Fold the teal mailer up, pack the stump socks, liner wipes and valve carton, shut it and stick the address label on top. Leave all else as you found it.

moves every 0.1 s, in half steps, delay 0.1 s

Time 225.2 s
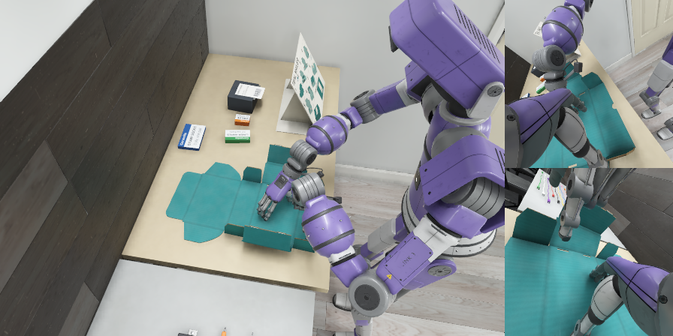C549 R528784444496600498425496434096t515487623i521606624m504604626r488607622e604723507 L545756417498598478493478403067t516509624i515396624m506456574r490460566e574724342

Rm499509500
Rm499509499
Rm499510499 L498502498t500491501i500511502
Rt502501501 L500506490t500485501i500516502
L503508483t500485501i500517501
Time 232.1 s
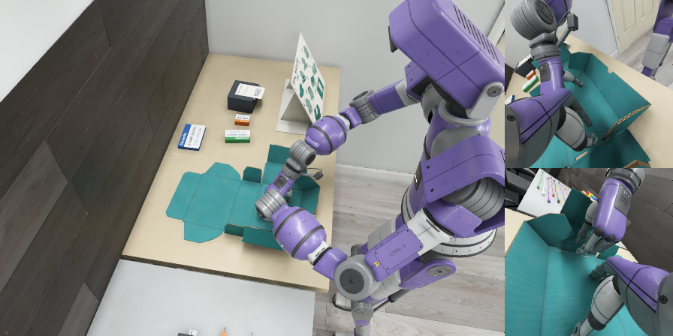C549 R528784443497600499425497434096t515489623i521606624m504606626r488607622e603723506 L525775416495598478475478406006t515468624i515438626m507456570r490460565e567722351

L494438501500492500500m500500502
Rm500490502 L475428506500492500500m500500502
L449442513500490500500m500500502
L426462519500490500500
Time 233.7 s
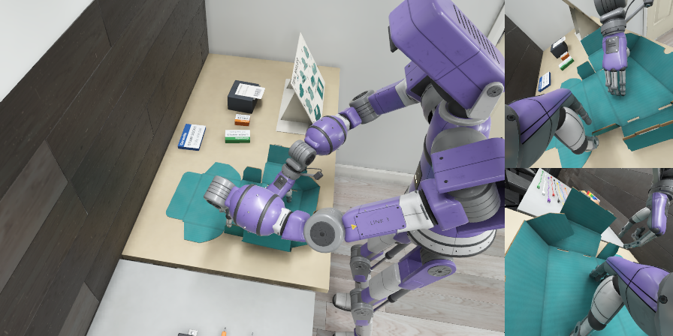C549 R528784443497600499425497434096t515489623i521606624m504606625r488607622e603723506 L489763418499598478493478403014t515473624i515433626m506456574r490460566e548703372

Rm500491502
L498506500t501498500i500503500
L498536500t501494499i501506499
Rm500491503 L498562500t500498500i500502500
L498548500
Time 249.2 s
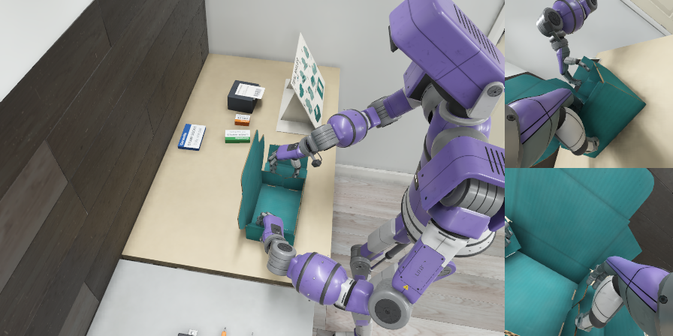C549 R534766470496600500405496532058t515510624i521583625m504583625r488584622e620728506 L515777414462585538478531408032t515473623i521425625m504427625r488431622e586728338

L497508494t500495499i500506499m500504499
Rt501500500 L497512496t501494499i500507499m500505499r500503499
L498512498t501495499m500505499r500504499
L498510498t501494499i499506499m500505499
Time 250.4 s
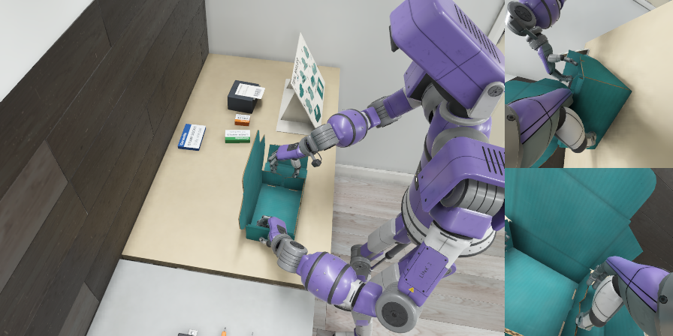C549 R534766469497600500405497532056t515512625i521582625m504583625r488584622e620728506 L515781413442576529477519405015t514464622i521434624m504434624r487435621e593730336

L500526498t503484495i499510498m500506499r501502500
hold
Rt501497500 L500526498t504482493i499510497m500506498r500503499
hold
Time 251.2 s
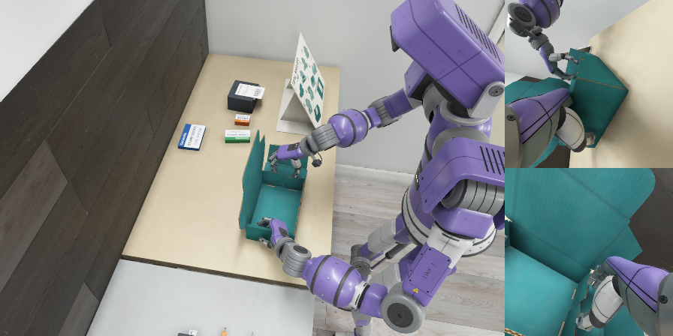C549 R534766470496600500405496532056t515512624i521582626m504583625r488584622e620728506 L515781413440575529479520404010t513463622i521439624m504437624r488436621e594730336

Rt501496501 Lt505478490i499510496r500503499
Lt505477490i499511496m500506498
Ri500501500 Lt505476489m500507497
Li500512495
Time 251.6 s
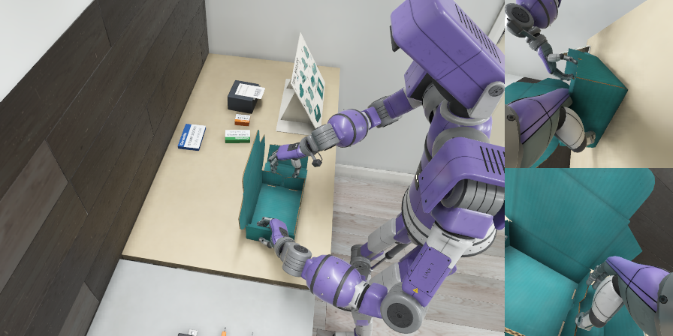C549 R534766470497600500405497532056t515512625i521583626m504583625r488584622e620728506 L514781413439574528478519404009t514463621i521440623m504438624r488436621e593730336

Rt500495500 Lt505475488r500503499
L502524500508502501500
L502518500i499511496
Rt500495500 L502510500
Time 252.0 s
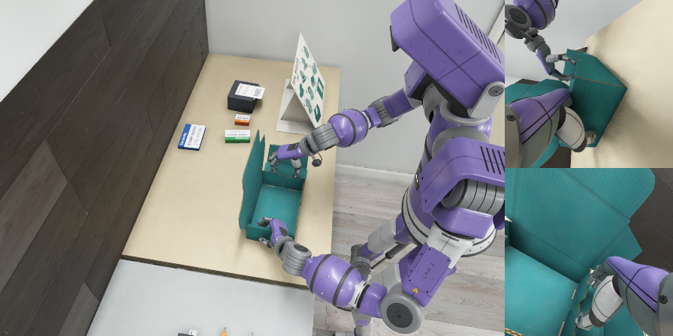C549 R534766470497600500405497532056t515511624i521583626m504583625r488584622e620728506 L514781413439574528477517404008t515463621i521440623m504439624r487437620e593730335

L502506500
hold
hold
Ri500503499
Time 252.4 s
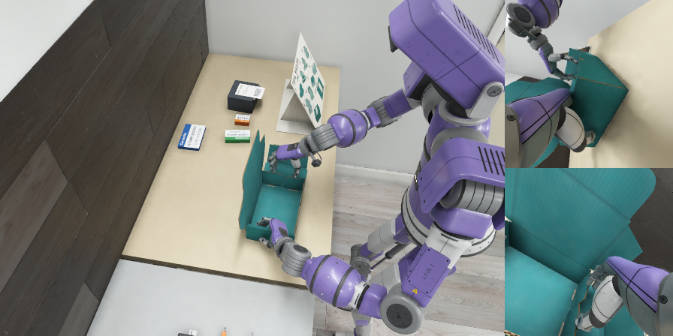C549 R534766470496600500405496532057t515510624i521582626m504583625r488584622e620728506 L515781413440575529479520404008t514462621i521440623m504438624r487436621e594730335

L500510500
Ri500501500 L500514500
Ri500499500 L502518500
L502522500
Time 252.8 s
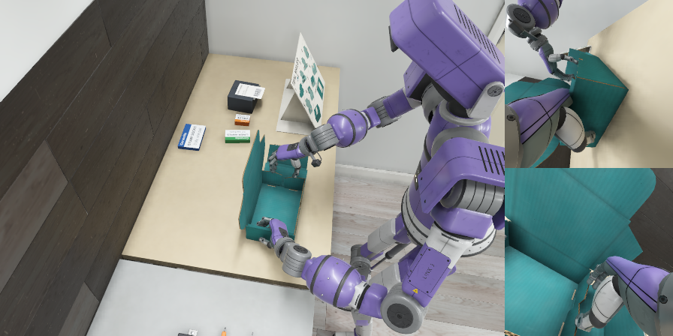C549 R534766470497600500405497532058t515510624i521584625m504583625r488584622e620728506 L514781413440574529479520404008t514462621i521440623m504438624r487436621e594730336

Ri500499500 L502524500
hold
L500518500
L502512500
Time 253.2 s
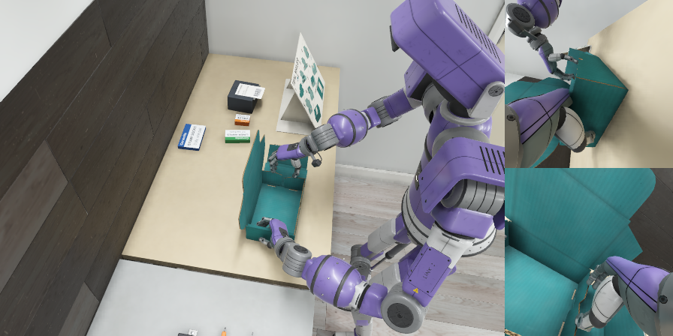C549 R534766470497600500405497532057t515511624i521583625m504583625r488584622e620728506 L514781413439574528479519404008t514462621i521440623m504439624r487437621e593730336

Lt505476489
L500518502
L500520502
L502522500
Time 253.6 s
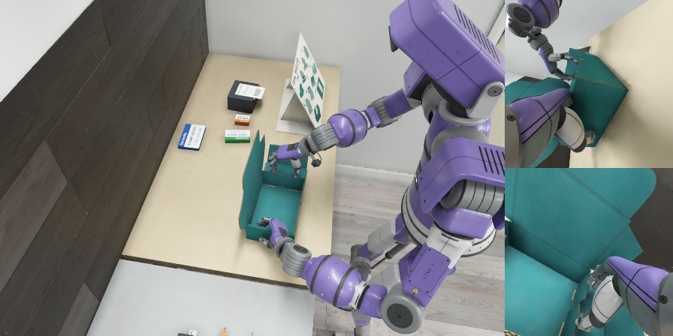C549 R534766470497600500405497532057t515511624i521583625m504583625r488584622e620728506 L515781413440575529479520404008t514462621i521441623m504439624r487437621e594730336

L502524500
hold
Rt499496500
Lt505477489
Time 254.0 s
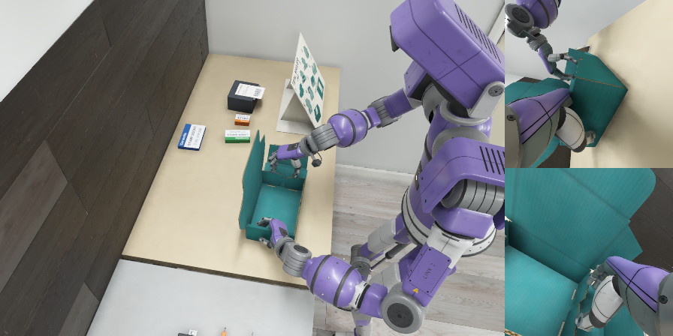C549 R534766470497600500405497532057t515511624i521583625m504583625r488584622e620728506 L514781413439574528478519404007t514462621i521441623m504439624r487437620e593730336

Rt500496501 Lt504477490i499509496m500505498
Rt500496501
Lt504478490
hold
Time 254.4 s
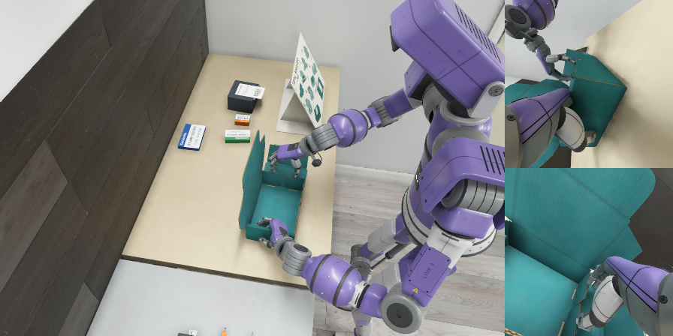C549 R534766470497600500405497532056t514512625i521583625m504583625r488584622e620728506 L514781413438574528477517404007t515462621i520441623m504440623r487438620e593730336

Lt504477490
Rt501495500
hold
L502518500
L502508500t504476489
Rt501495500 L502506502i500510496
L502504502t505473488i500514495m501509497
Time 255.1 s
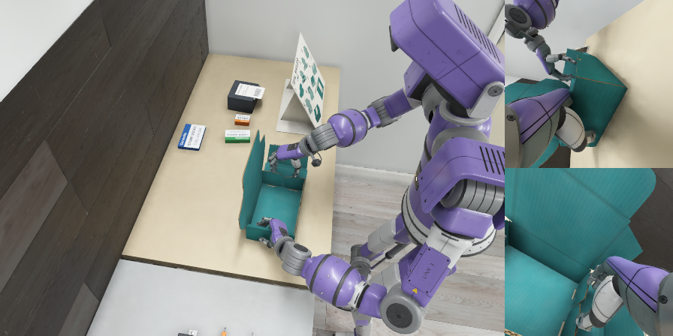C549 R534766470497600500405497532057t514511624i521583625m504583625r488584622e620728506 L514781413440575528479519404007t514462621i520441623m504439624r487437620e593730335

L502504502
hold
L502510502t505472487i499512495
L502514502
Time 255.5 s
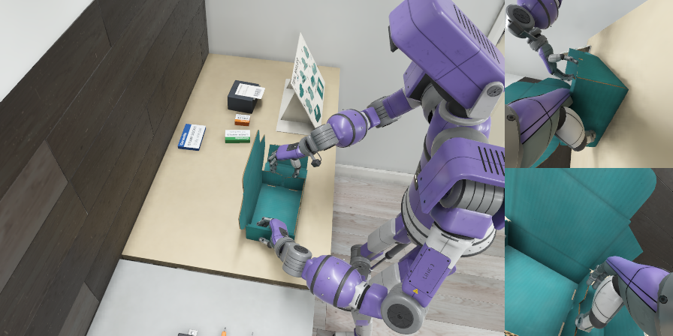C549 R534766470497600500405497532058t515510624i521583625m504583625r488584622e620728506 L514780413439574529479520404006t514462622i521442623m505440624r487437620e594730336

L502518502
Rt501497500 L502522502
hold
Rt501497501 L502524502
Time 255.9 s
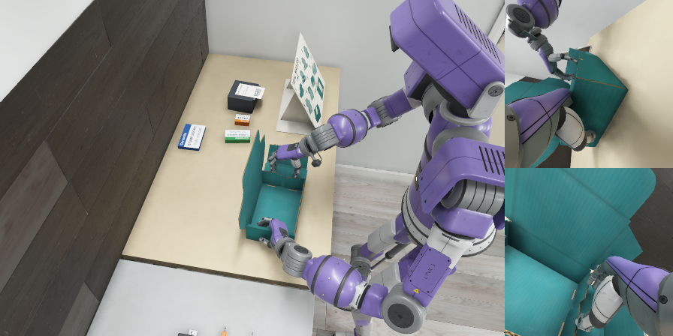C549 R534766470497600500405497532057t515511624i521583625m504583625r488584622e620728506 L514781413439574529480520404006t514462622i520442623m505440624r487437620e594730336

L500518502
L502512502
hold
L500518502
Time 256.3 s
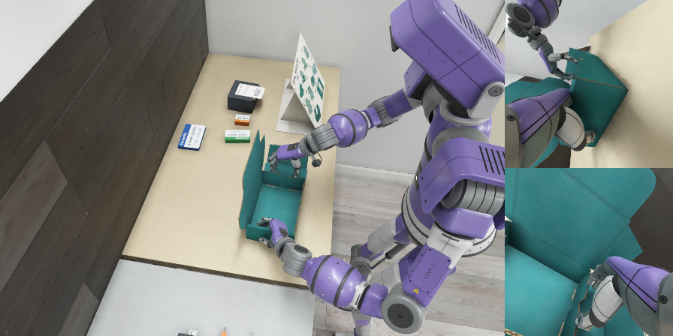C549 R534766470497600500405497532057t515511625i521583625m504583625r488584622e620728506 L515781413440574528479520404005t514462622i520442623m505440624r487437620e594730336

L500520502
L500522502
L500524502
Lt505473487
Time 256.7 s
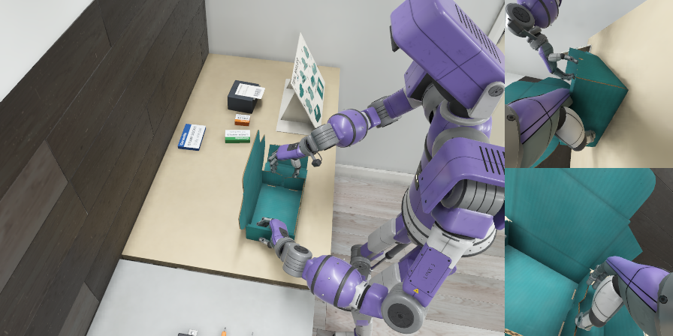C549 R534766470497600500405497532057t515511625i521583625m504583625r488584622e620728506 L514781413439574528480520404005t514462622i520443623m505440624r487437620e594730336

Rt500496500 Lt504479491i500508497m500506498r500502500
Lt504483493i500505498m500504498r500501500
Lt503486495i500504499m499503499
Lt503488496i500502499
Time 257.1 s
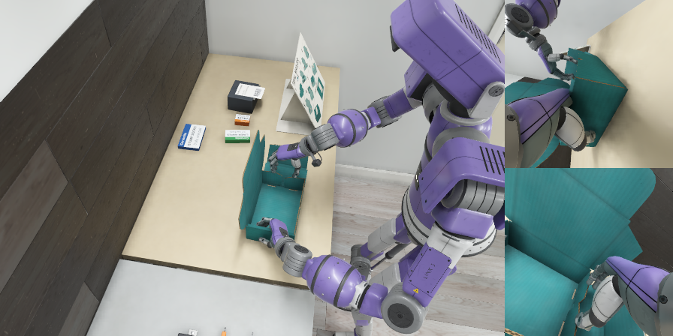C549 R534766470497600500405497532057t515511624i521583625m504583625r488584622e620728506 L514781413439574528479519404006t514462622i520442623m504440624r487437621e594730336

Rt500495500 Lt503489496m500503499
hold
Lt503486496i500504499
Lt504482494i500506498m500504498
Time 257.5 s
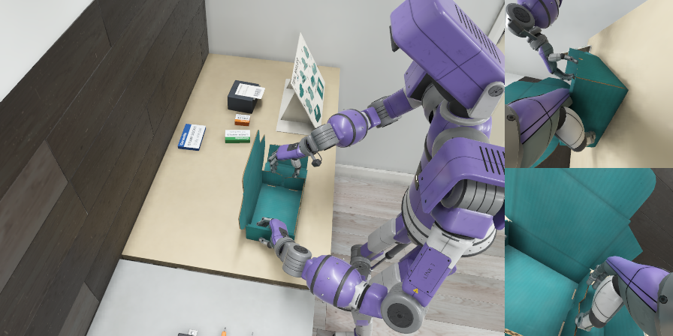C549 R534766470497600500405497532057t515511624i521583625m504583625r488584622e620728506 L515781413440574529479520404007t513463622i520442623m504440624r487437621e594730336

Lt504480493i500507498m500505498r501502500
L500516500t504481493
L502508500
L500506502t505473487i499511495m500507497r500503499
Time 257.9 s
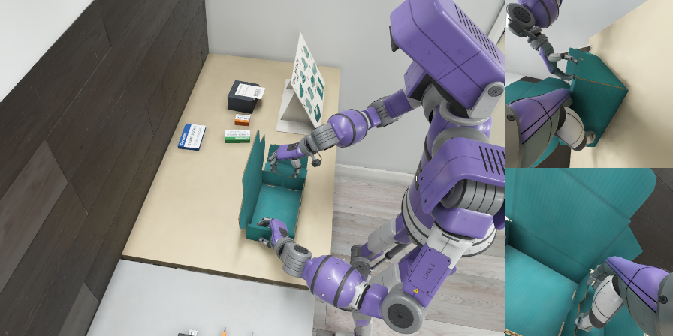C549 R534766470497600500405497532057t515510624i521583625m504583625r488584622e620728506 L515781413440574528479520404006t514462622i521443623m504440624r488437621e594730335

Rt500496500 L500506502m500508497r500504499
Lt505471486i500513495m501509497
Lm501509496
Rt500497500i500501501 L500510502t505471486r500504499
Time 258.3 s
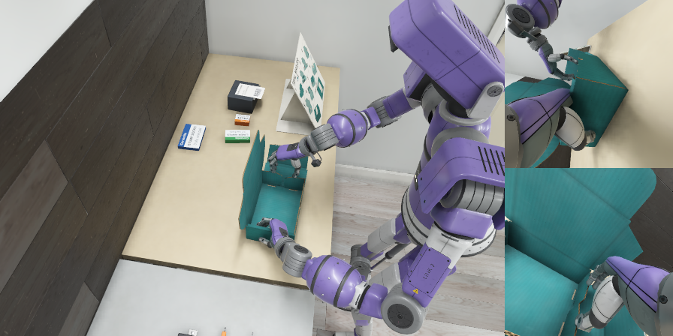C549 R534766470497600500405497532058t515510624i521583625m504583625r488584622e620728506 L514781413439574529479520404004t514462622i522444623m505442624r488438621e594730335

L500516502
L502520502i498511495
L502524502
Rt500497501
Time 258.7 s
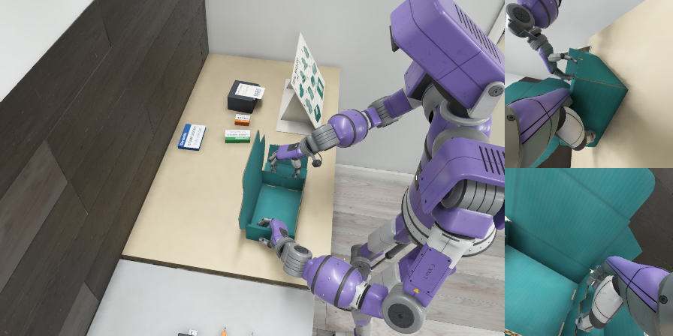C549 R534766470496600501405496532057t515511624i521583626m504583625r488584622e620728506 L515781413439574529479520404004t513462622i521445623m504442624r488439621e594730336

L500524500
L500520500
Ri500500499 L500514502
hold
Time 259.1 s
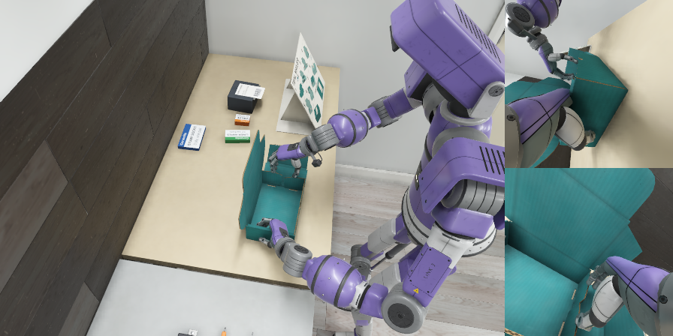C549 R534766470497600500405497532057t515511625i521583626m504583625r488584622e620728506 L515781413440574528480520404004t513462622i520445623m504442624r488439621e594730336

L500518502
L500522502
L500524502
L500526500
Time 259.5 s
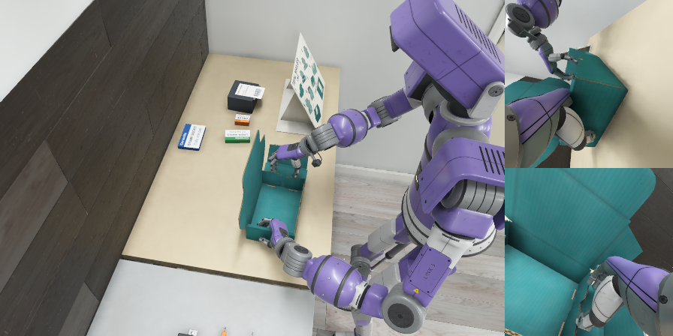C549 R534766470497600500405497532057t515511625i521583625m504583625r488584622e620728506 L515781413439574529480520404004t513462622i520445623m504442624r488439621e594730336

Rt501496500 Lt505473488m500507497
Lt502487496i500505498m500503499r500502500
Lt499500500i500499500m500499500r500499500
Lt499500500i499500500m501500500
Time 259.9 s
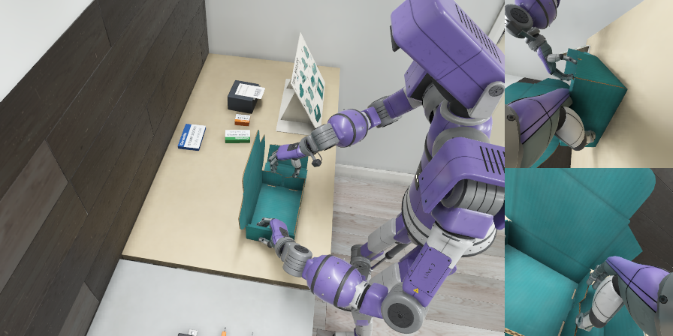C549 R534766470497600500405497532057t515511624i521583625m504583625r488584622e620728506 L515781413439574528478519404006t513463623i520444623m504442624r487439621e594730336

Lt500499500i500501500m500501500
Lt501497499i500501500m500501500r500501500
Lr500502500
Ri500499501 Lt502496499
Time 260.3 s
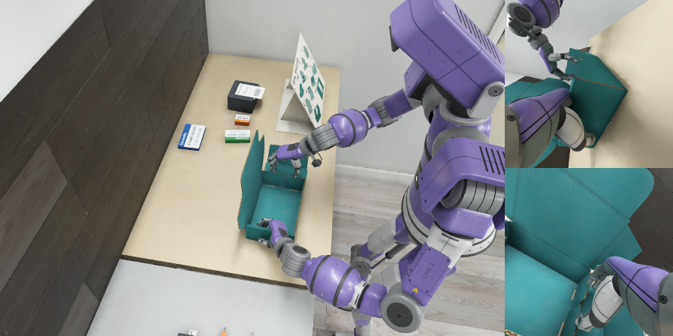C549 R534766470496600500405497532058t515510624i521583625m504583625r488584622e620728506 L515781413441575530479521405008t511466623i520444624m505441625r487439621e594731336

hold
Lt503494498
Li500501499
L500526498t503493498m500501499
Ri501500500 Lt504499500i501496501m499499500
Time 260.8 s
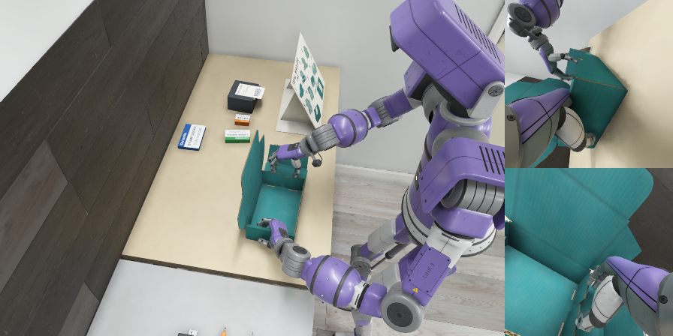C549 R534766470496600501405496532058t515510624i521583626m504583625r488584622e620728506 L515781413441575530479521405008t512465623i520444623m505442624r487439621e594731336

Rt501498500 L502528498t504496499i501498501m499500500
Lt504490498i500502500m500502500
L502528498t504484495i500507498m500504499r500502499
Lt504485496
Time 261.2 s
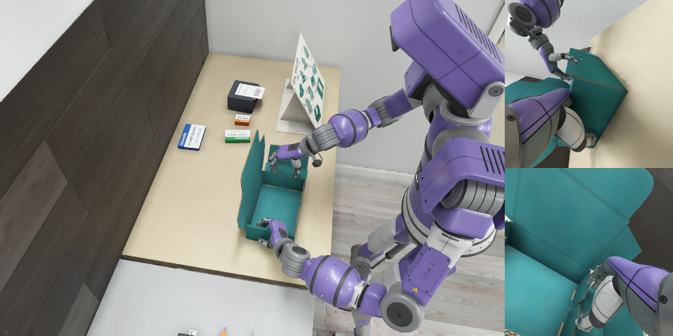C549 R534766470496600501405496532058t515510624i521582626m504583625r488584622e620728506 L514781413441575530479521405008t513465623i521444624m504442625r487439621e593731337

Rt500499500i500501500 Lt504488496i500503499
Lt503491497i499500500m500501499r500501500
Lt502494499i500498501m501500500r501500500
Rt500499501 Lt502498500i500497501
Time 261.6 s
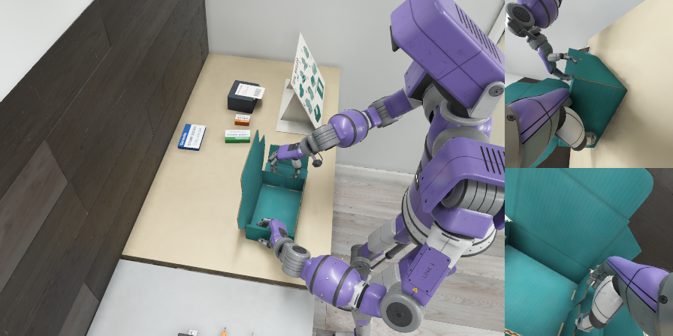C549 R534766470496600501405496532058t515510624i521583625m504583625r488584622e620728506 L514781413440574529478520404007t514465623i520445624m504442624r487439621e593730336

Lt502498500
Rt500500501 Lt502499500i500498501m499500500r499500500
Lt502500500i500498501
hold
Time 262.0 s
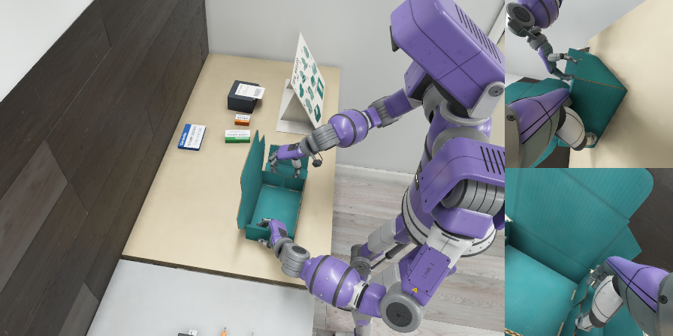C549 R534766469496600500405496532058t515510625i521583625m504583625r488584622e620728506 L514781413441575530478521405010t514466624i521441625m504441625r488439621e593730336

Ri499500500 Li500499500
Lt501500500m501499500
hold
Lt501499500
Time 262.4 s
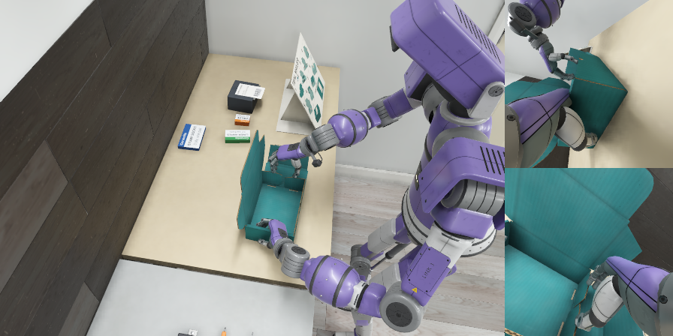C549 R534766469496600500405496532058t515510625i520583625m504583625r488584622e620728506 L514782413441575530479522405012t514468624i521440625m504441625r487439621e593730337

Lt501497499i500501500m500501500
Ri501500500 Lt501494499i500502500
Lt501495499
L502512500t501497499i500499499m500499500r500499500
Rt500500499 L502492500t501499500i500499500r501500500
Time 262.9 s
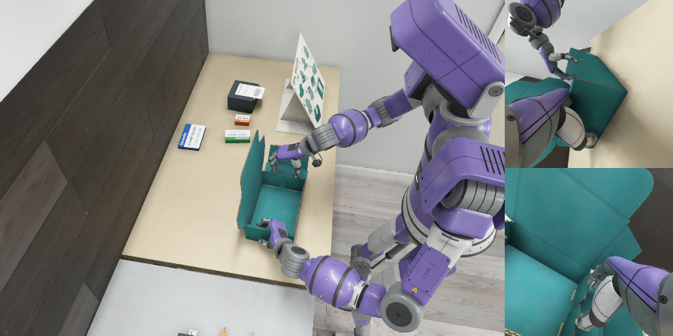C549 R534766469496600500405497532058t515510625i521583625m504583625r488584622e620728506 L514782413442575530479521405010t514467624i521442625m504441625r487439621e593730336

L502476502498504500500t501506500i500492500m500493500r500495500
L505462503491506485500t500513501i500487501m500487501r500490500
Rt500502500 L502458502487506474500t500518500i500483500m500484500r500487500
Ri500502501 L502464502485506470500t500513500i500486500m500487500r500488500
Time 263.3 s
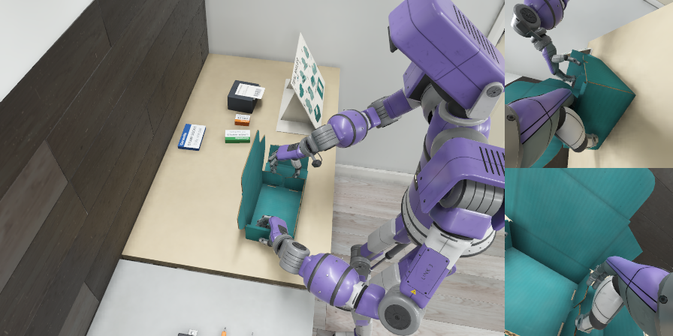C549 R534766469496600501405496532058t515509624i521582625m504583625r488584622e620728506 L515775413448581527477518404030t515475625i521430625m504431626r487431622e588727333

Rt500502501 L502466500483504471500t500506500i500491500m500494500r500493500
Rt500503501 L502466500482504469500i500497500
Ri501503500 L500466500482504467500i500502500
Ri501503500 L500468502482504469500i500503500
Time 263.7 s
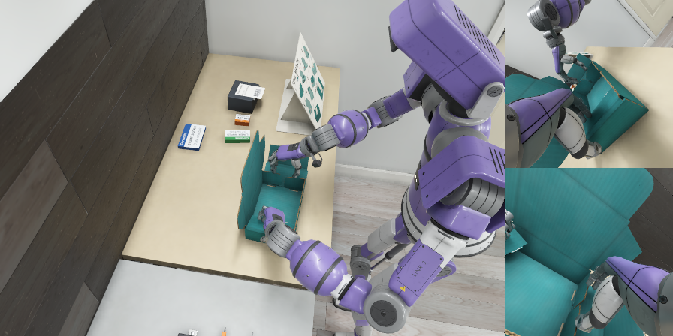C549 R534766469495600501405495532058t515510624i521582626m504583625r488584622e620728506 L517768413469594517478511403049t515484625i521419625m504422626r487422622e577722335

Rt500503500 L500470498482504469500
L501474492482504469500
Ri500503500 L499490474485504472500i500501500
L499510458488504478500
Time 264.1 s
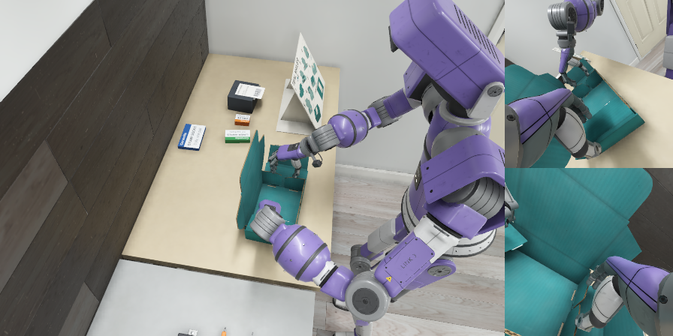C549 R534766469495600501405495532058t515510624i521583626m504583625r488584622e620728506 L518761411492600505476503403047t515484625i521422625m504422626r487422622e568717339

L497526462492502487500
Rt500504500 L499536482497500494500
L500530498
L500518500
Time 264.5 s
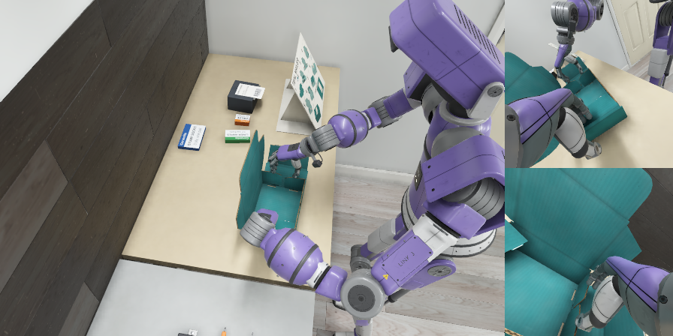C549 R534766469495600501405495532058t515510624i521583625m504583625r488584622e620728506 L518765404500600502475502403046t515484625i521422625m504423624r487422622e567716339

hold
hold
L500506498m499498502
Ri501501500 L500498500498500500500m499497503
